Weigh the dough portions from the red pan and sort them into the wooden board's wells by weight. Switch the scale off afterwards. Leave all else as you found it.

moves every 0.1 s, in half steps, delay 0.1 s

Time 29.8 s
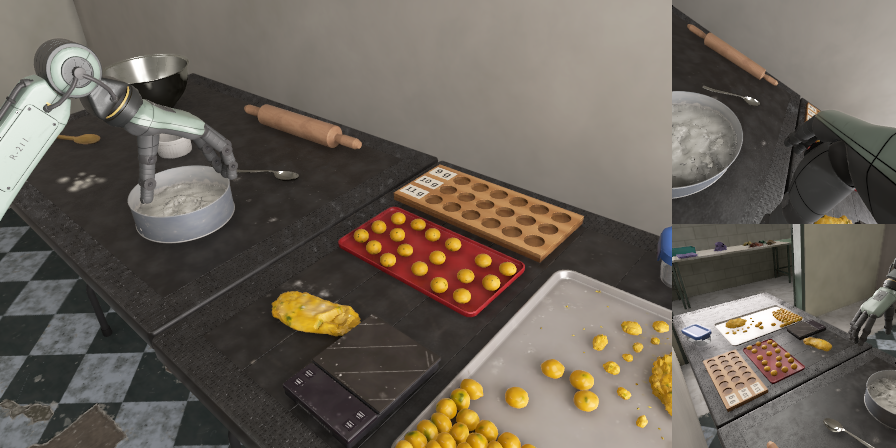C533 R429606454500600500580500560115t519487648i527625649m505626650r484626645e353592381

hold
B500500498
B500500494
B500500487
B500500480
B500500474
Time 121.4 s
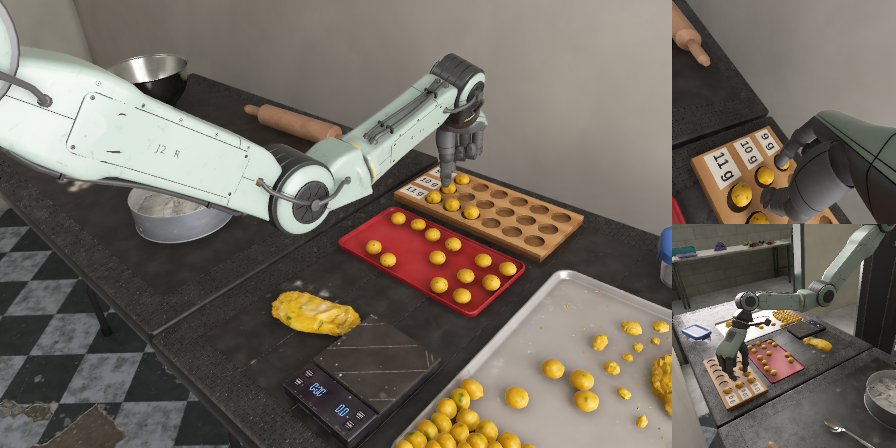C533 R549629486500600500541500591019t527529649i528583650m508552590r487548580e477588401

R481490431500534500500
R480496426497536501500
R479500428497536501500
R481502431497536501500
R481502431497538501500
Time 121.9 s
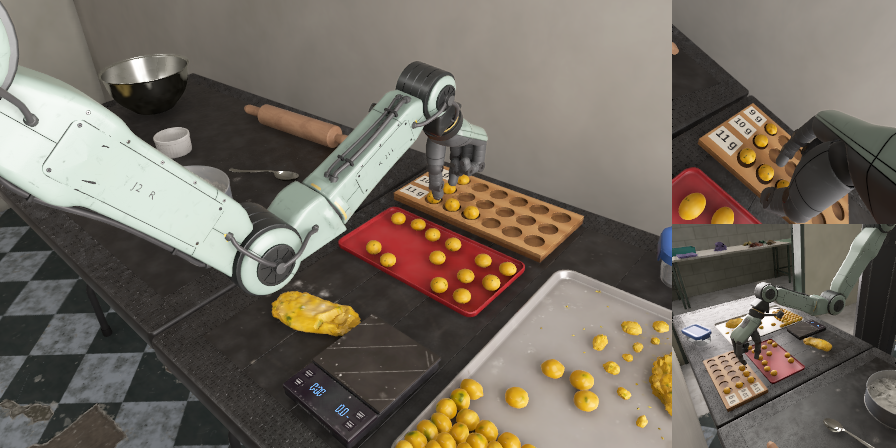C533 R544628467500600501569500573019t527529649i528583650m508552590r487548580e465602390

R481502429498538499500
R479502428498538499500
R480504426499536502500
R481508424499536502500
R482518427497534501500
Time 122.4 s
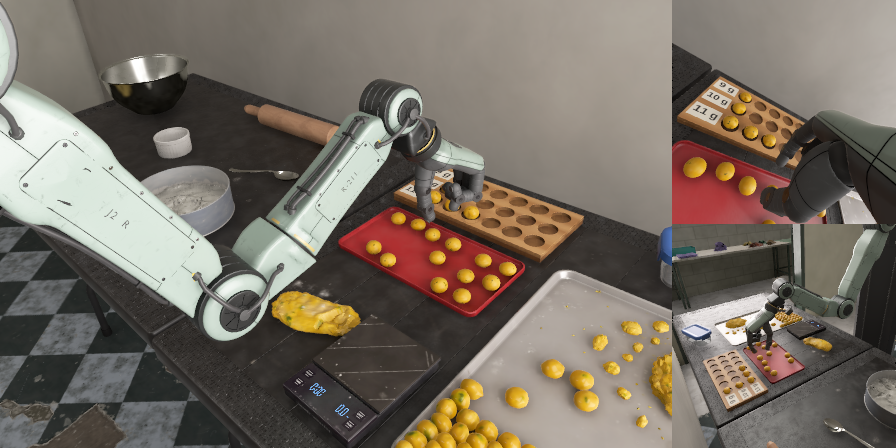C533 R538628446500600501590499544019t527529649i528583650m508552590r487548580e454610380

R483528437497528501500
R488534460497518501500
R495532482498512499500
R500518494
hold
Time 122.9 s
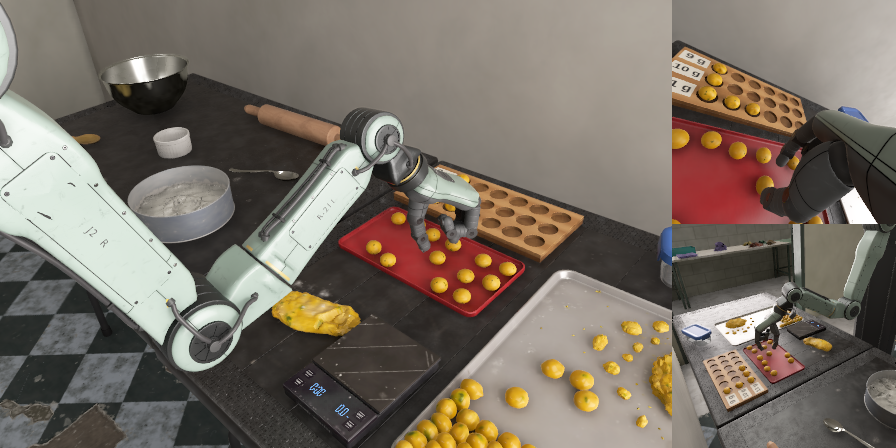C533 R536635437500600500596500529019t527529649i528583650m508552590r487548580e447614374

hold
R500514500
R500530500
R498534499
R498526499
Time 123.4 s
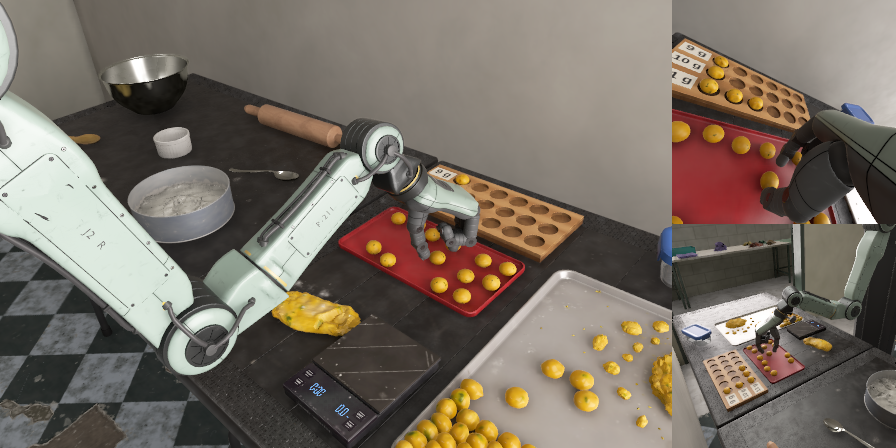C533 R536640437500600500596500529019t527529649i528583650m508552590r487548580e446614373

R500514500
R500504500
hold
hold
Rt500506500i500493499
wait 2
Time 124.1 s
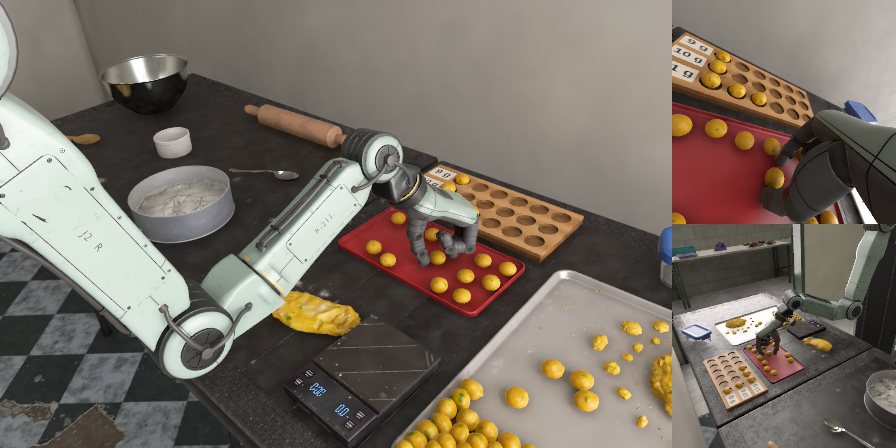C533 R536642437500600500596500529015t527532649i528580650m508552590r487548580e445614373

hold
hold
hold
hold
hold
hold
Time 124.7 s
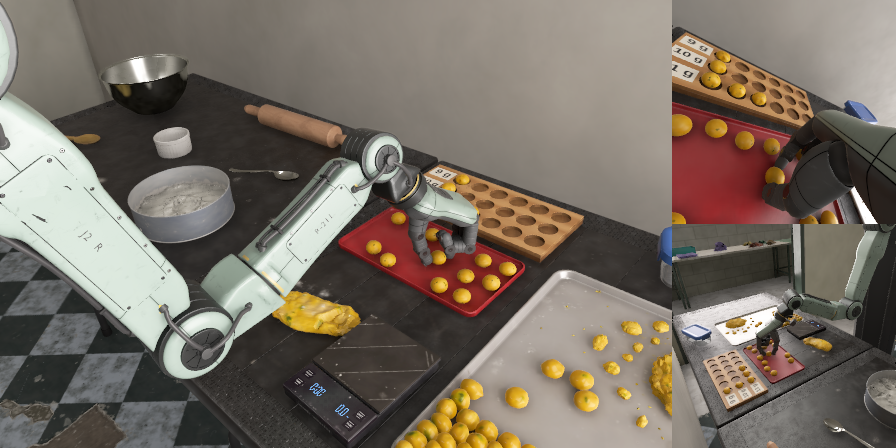C533 R536642437500600500596500529011t527535649i528577650m508552590r487548580e445614373

R500482500
R500464500
R500460500
R500468500
R502480501
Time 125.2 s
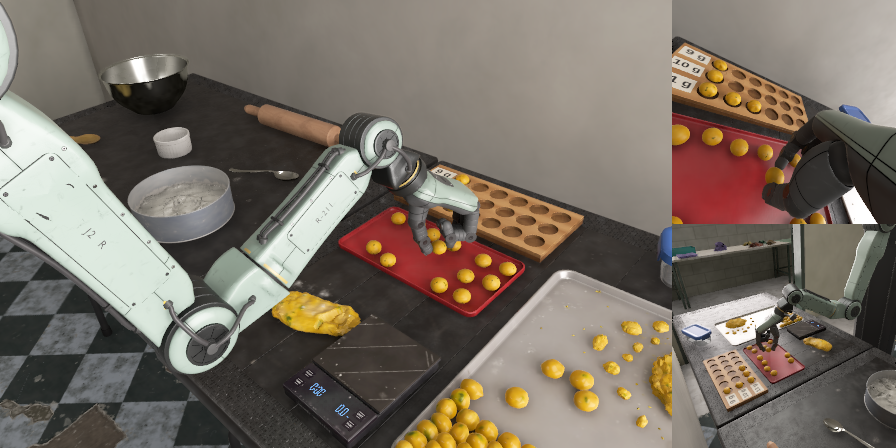C533 R536635437500600500596499529011t527535649i528577650m508552590r487548580e447614374

hold
hold
hold
R496486494500498500500
R490474484500496500500
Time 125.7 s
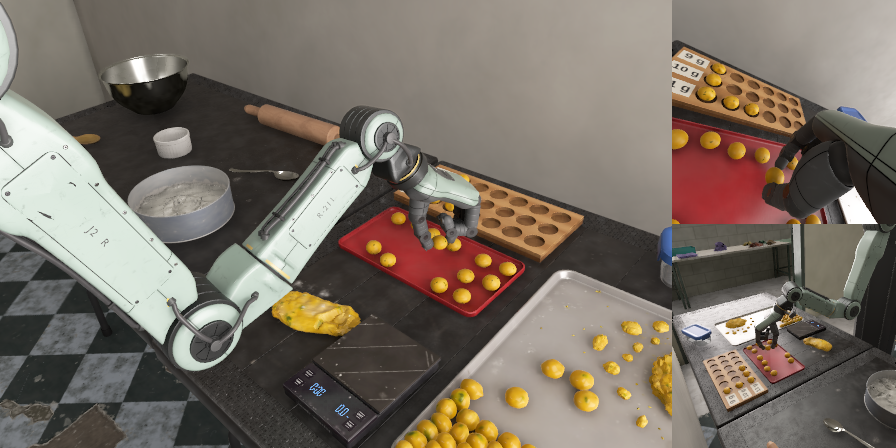C533 R535633436500600500596500530011t527535649i528577650m508552590r487548580e448613375

R476474463500490500500
R464478442499486502500
R455486424499482502500
R452494415500480500500
R449498412500476500500
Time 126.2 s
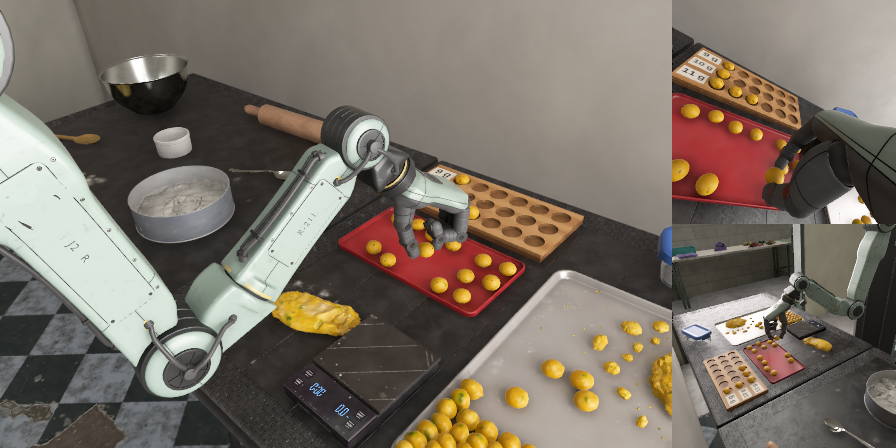C533 R526628420501600500590499543011t527535649i528577650m508552590r487548580e439617364

R447500411499474502500
R448502409499474502500
R450502410497476501500
R449502412497476501500
R450504414499476502500
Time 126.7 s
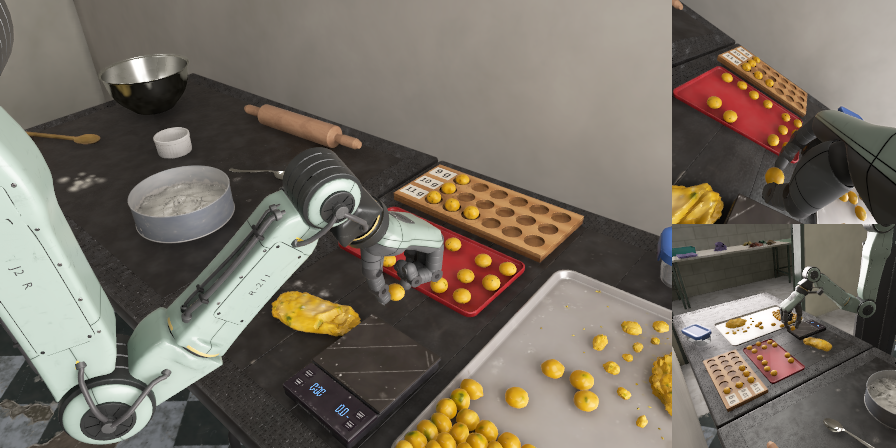C533 R511628395501600500578499563011t527535649i528577650m508552590r487548580e422619353

R454508422499480502500
R461516433497484501500
R471526448497488501500
R480534464499492502500
R490532480499494502500
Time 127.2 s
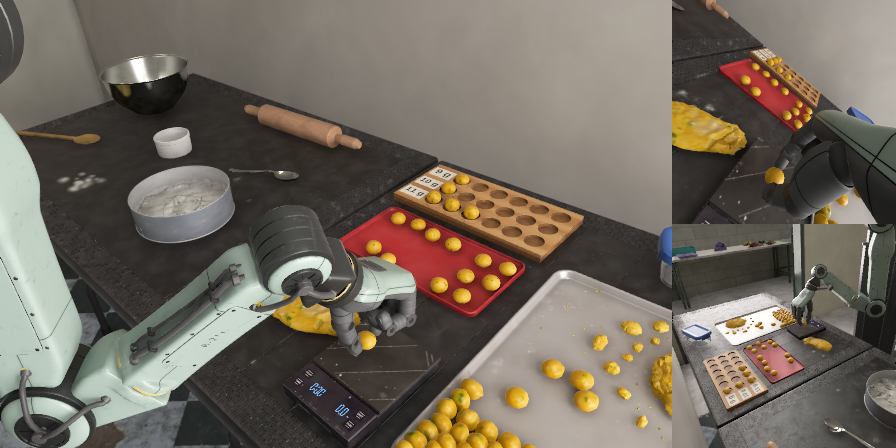C533 R502633379501600501568499573011t527535649i528577650m508552590r487548580e410619353

R494528492
hold
R500504500
hold
hold
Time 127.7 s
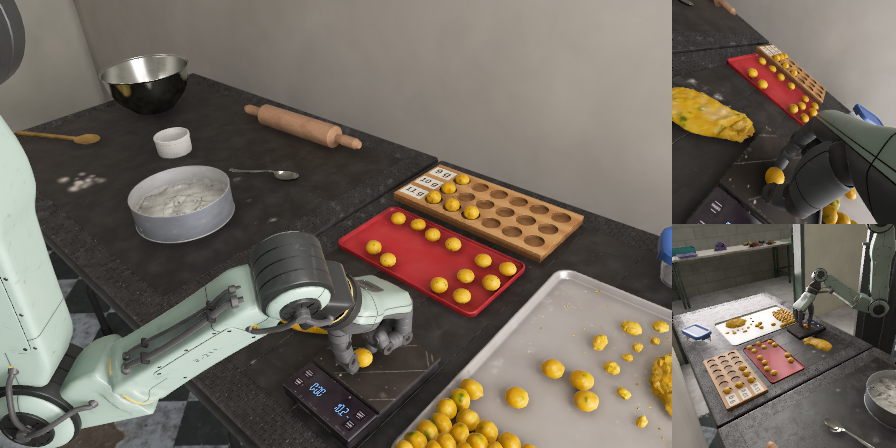C533 R501636378500600500567500574011t527535649i528577650m508552590r487548580e408619353

Rt500494500i500507500
hold
hold
hold
hold
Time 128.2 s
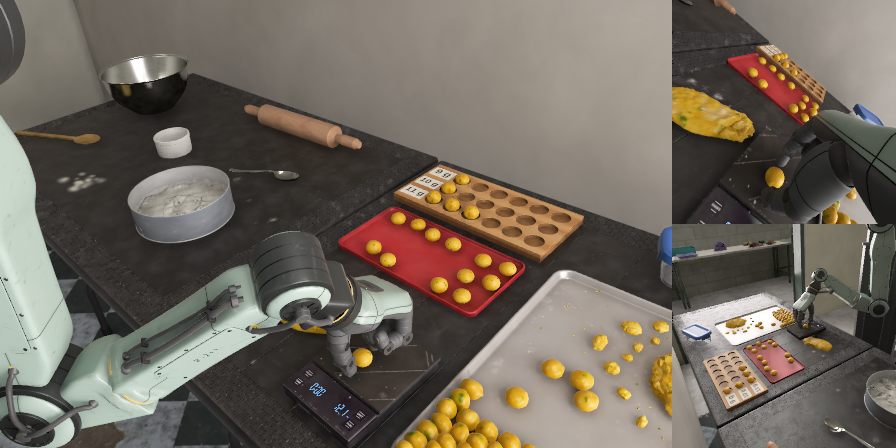C533 R501636378500600500567500574020t527529649i528584650m508552590r487548580e408619353

hold
hold
hold
hold
hold
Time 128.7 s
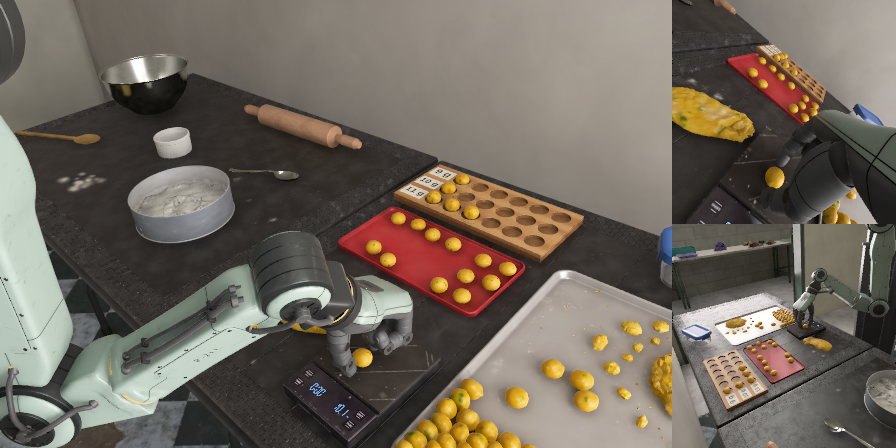C533 R501636378500600500567500574020t527529649i528584650m508552590r487548580e408619353

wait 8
Rt500507500i500492501
hold
Ri500492500
Rt500503500
hold
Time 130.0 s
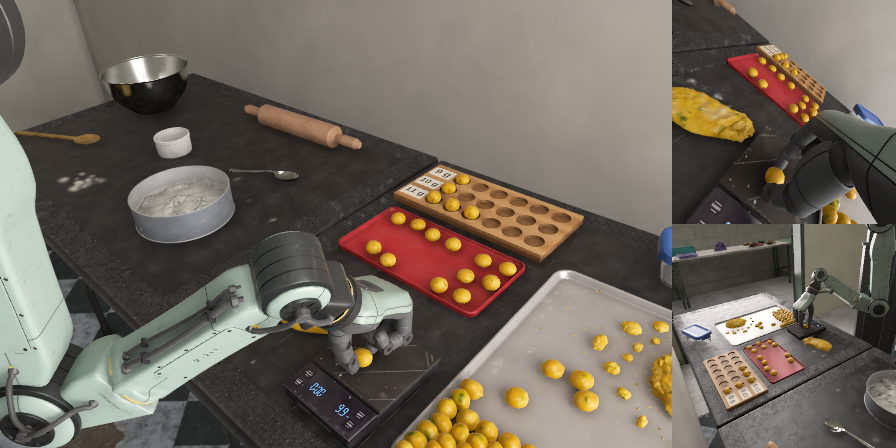C533 R501636378500600500567500574009t527535649i528576650m508552590r487548580e408619353

hold
hold
hold
hold
R500482500
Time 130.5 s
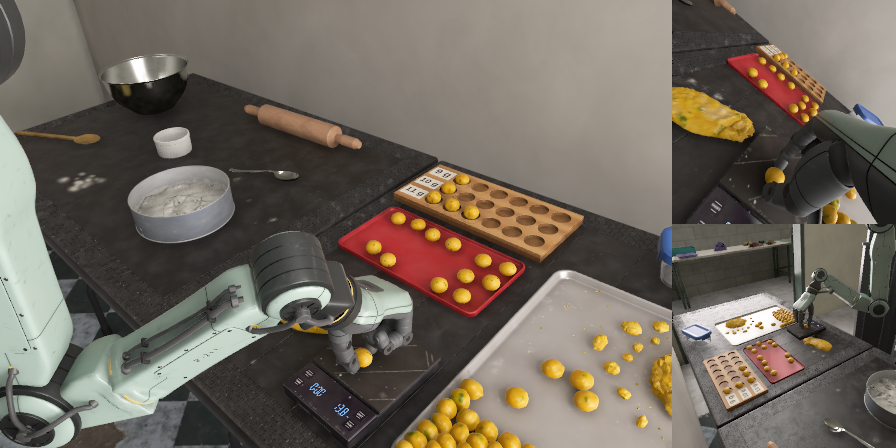C533 R501636378500600500567500574009t527536649i528575650m508552590r487548580e408619353

R500464500
R502460501
R502466501
R500480500
hold
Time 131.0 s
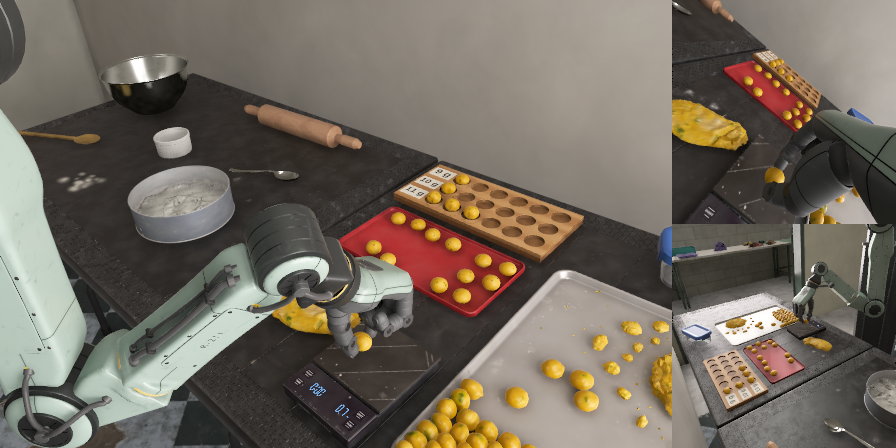C533 R501628378500600500567500574009t527536649i528575650m508552590r487548580e414619353

hold
hold
R508500515
R517498531500502500500
R527498551500506500500
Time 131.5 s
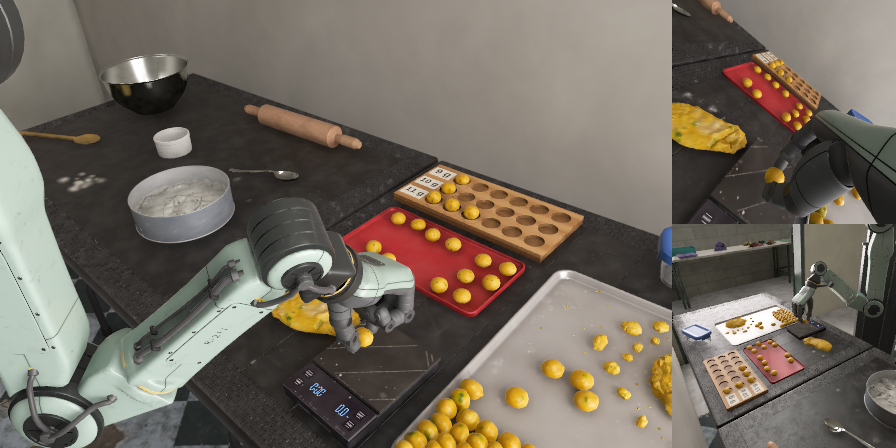C533 R503628381500600500567500574009t527536649i528575650m508552590r487548580e416619353

R536498571500508500500
R544498584500510500500
R550500592501514498500
R551500595501516498500
R549500594503516499500
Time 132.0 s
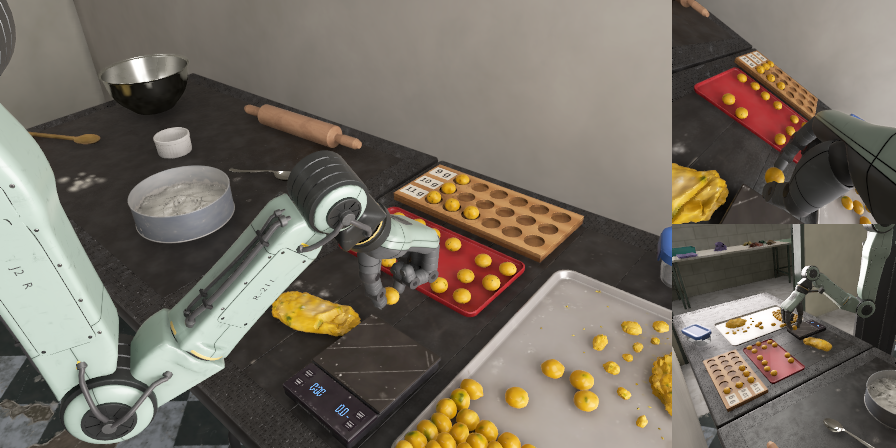C533 R515628404499600499575501566009t527536649i528575650m508552590r487548580e430619356

R549498594503516499500
R550498597501516498500
R549500596501516498500
R549500594503518499500
R551498595503518499500
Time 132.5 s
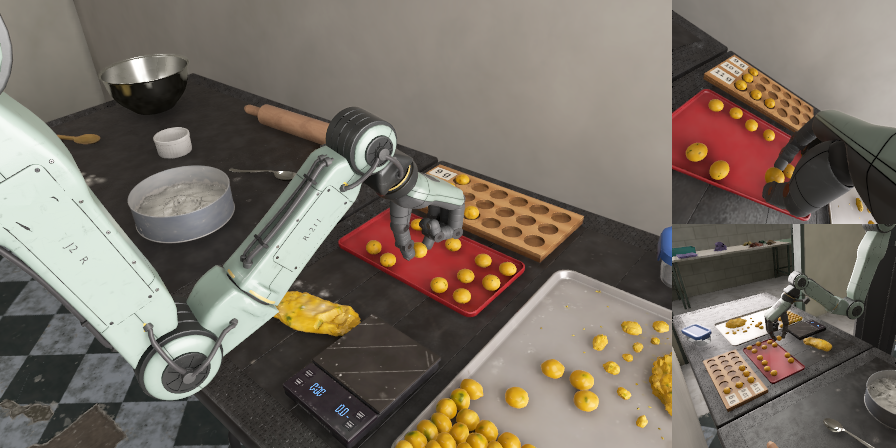C533 R529628430499600499585501553008t527536649i528575650m508552590r487548580e445615369

R551498595501518498500
R549500594501518498500
R551500595503518497500
R551500595503516497500
R550498592501516498500
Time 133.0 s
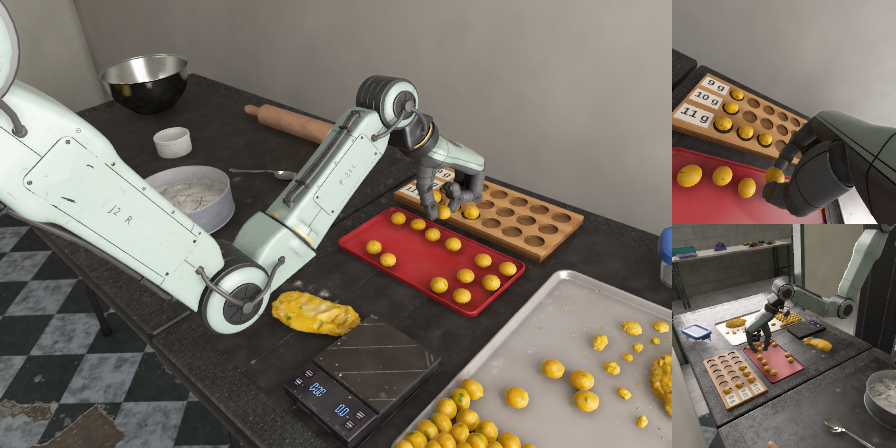C533 R542628456499600500592501538008t527536649i528575650m508552590r487548580e459605388

R550500592501514498500
R549502590503514499500
R543510579503512499500
R538516569501510498500
R528530549501508498500
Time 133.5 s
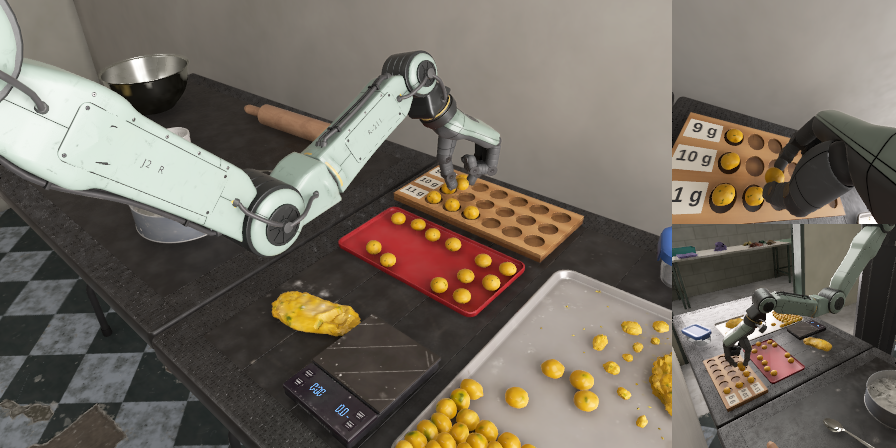C533 R555630479499600499596501527008t527536649i528575650m508552590r487548580e470590406

R517540531
R508542513
R504532501503502499500
R501520496
R501508498501500498500
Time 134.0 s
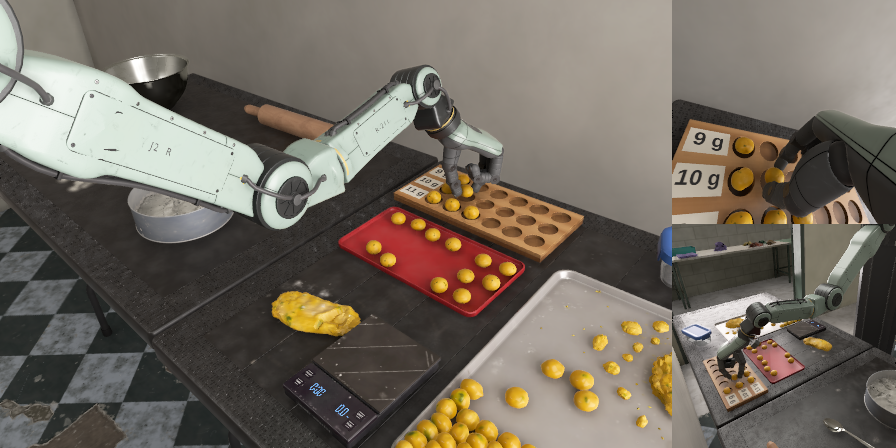C533 R557639484499600500597501525008t527536649i528575650m508552590r487548580e471587408

hold
hold
Rt500494500i500507500
Rt500493500i500509500
hold
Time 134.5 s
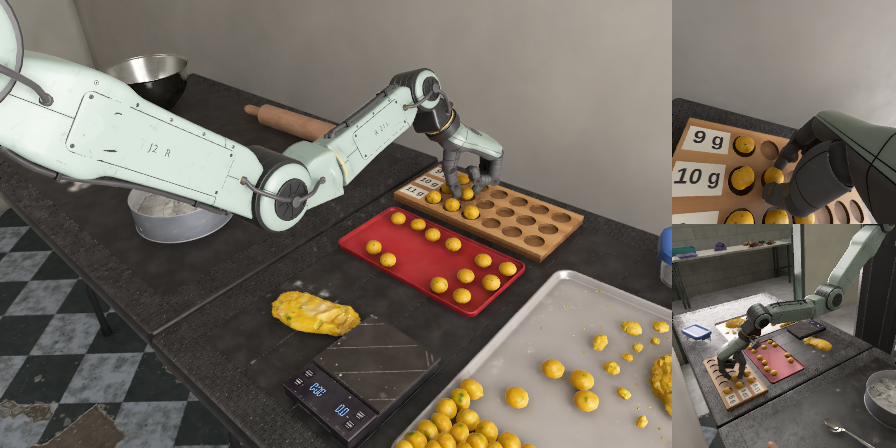C533 R557639484500600500597500525015t527532649i528580650m508552590r487548580e471587408

hold
hold
hold
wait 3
R500484500
R499466496
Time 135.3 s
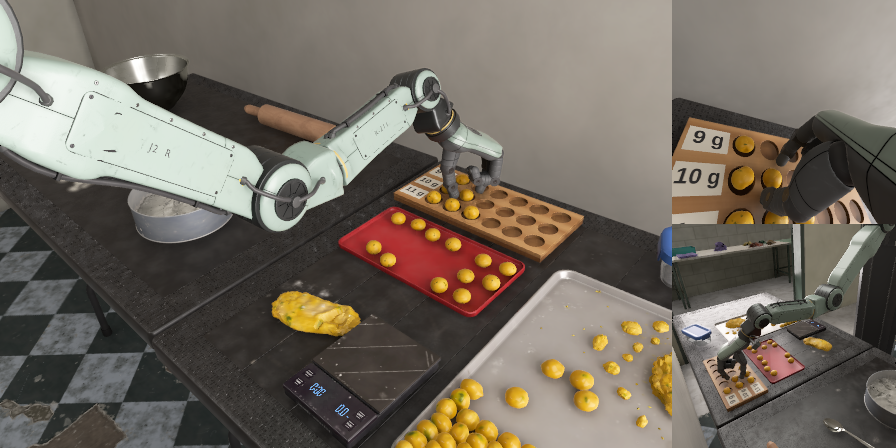C533 R557638484500600500597500525020t527529649i528584650m508552590r487548580e471587408

R495454475500502500500
R489452450500504500500
R485466424500504500500
R481484405499506502500
R479496396499508502500
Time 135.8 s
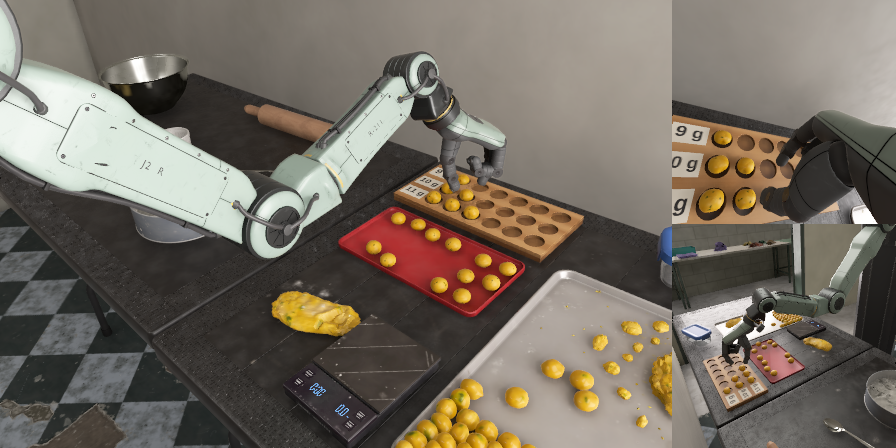C533 R554628468500600501598499521020t527529649i528584650m508552590r487548580e467596399

R479498396497508501500
R479500396497506501500
R480502394499506502500
R479504396499508502500
R480508401497508501500
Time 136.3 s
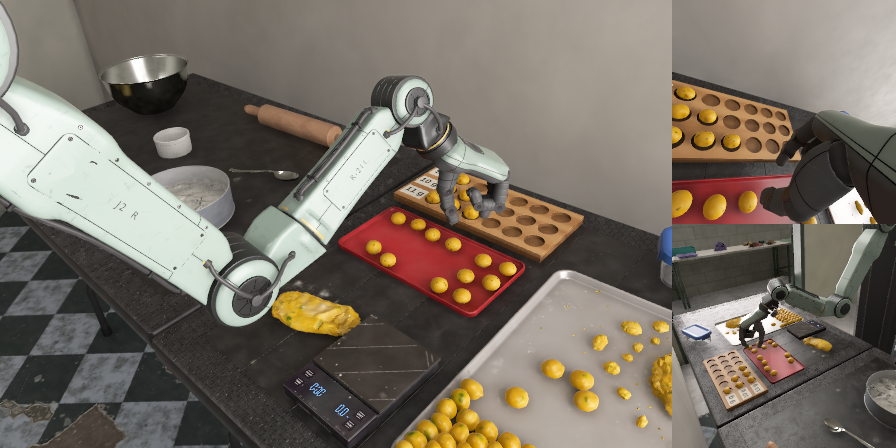C533 R548628439500600501599500514020t527529649i528584650m508552590r487548580e458608382

R484518415
R487528430497504501500
R493532458
R495530482
R497518495
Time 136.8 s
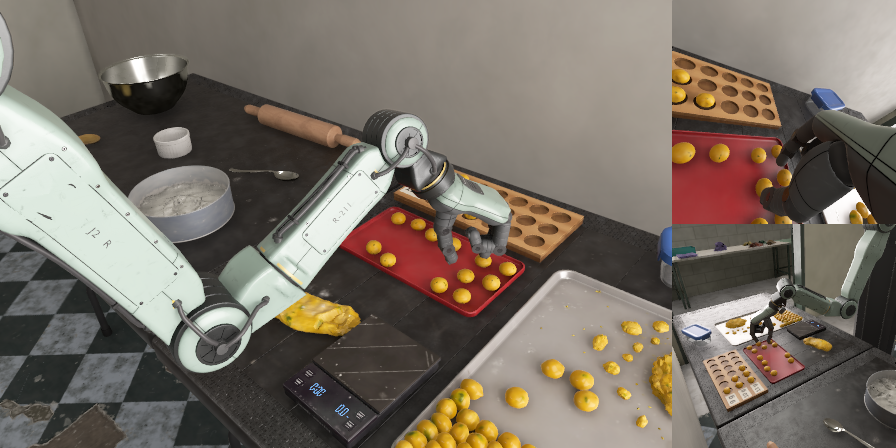C533 R545635424500600500599500512020t527529649i528584650m508552590r487548580e450613373

hold
R500500500
hold
R500502500
R501514498
R501528498
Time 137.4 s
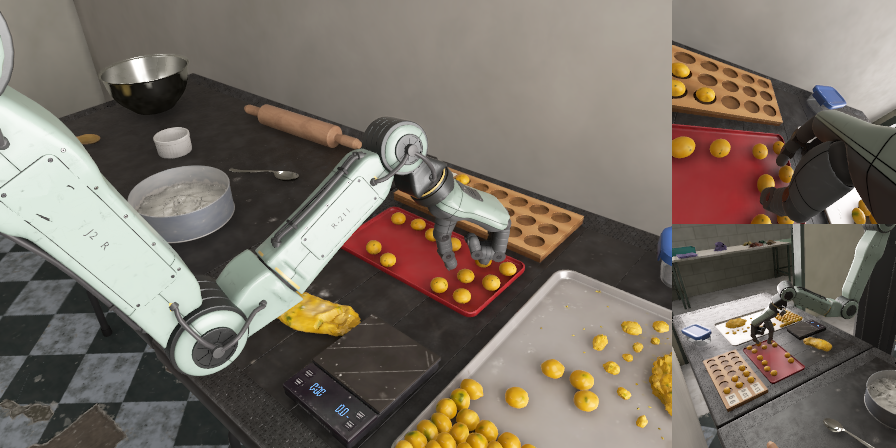C533 R545636424500600500599500512020t527529649i528584650m508552590r487548580e450613372

R500532500
R500528500
R500516500
hold
hold
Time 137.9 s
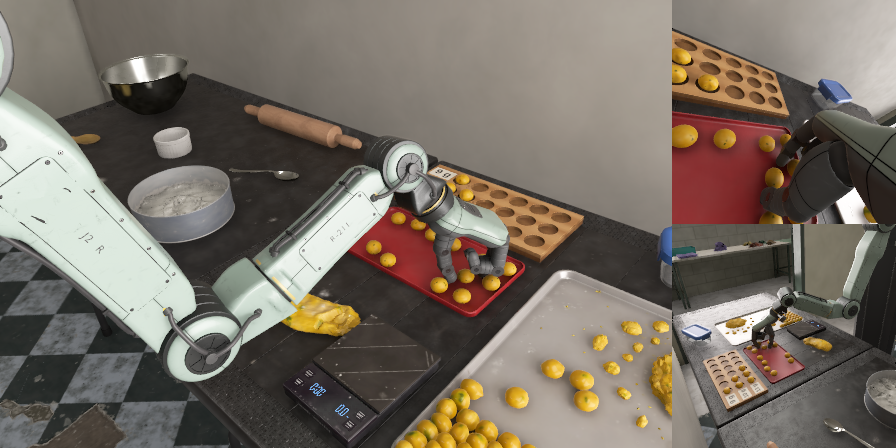C533 R545642423500600500599500511020t527529649i528584650m508552590r487548580e448614371

Rt500507500i500492500
Ri500491500
Rt500511499
Rt499511499
Rt499506499
Rt500499500
